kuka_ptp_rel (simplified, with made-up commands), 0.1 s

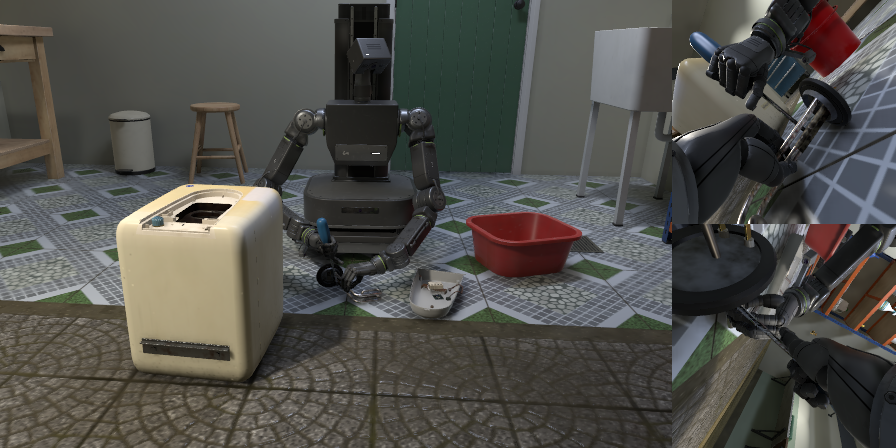R joints 11 33 -39 94 104 -10 -149, 545 -96 136, 96 10 -27, -9 99 8, 0, tips 53 82 66, 19 39 46, 5 26 53, -9 23 52, -24 35 62. L joints 28 11 -47 55 108 -39 -98, 514 -41 28, 20 -48 -85, -22 83 -52, 0, tips 14 -32 103, 17 -46 105, 4 -42 104, -10 -39 102, -22 -45 91. Torso joints 48. Base. Camera 2111 3 779, -95 -5 -31, -5 100 0

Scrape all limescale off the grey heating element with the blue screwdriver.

R: PTP_REL {A1 1.04, A2 0.84, A3 -2.07, A4 0.43, A5 -0.76, A6 1.64, A7 1.81}
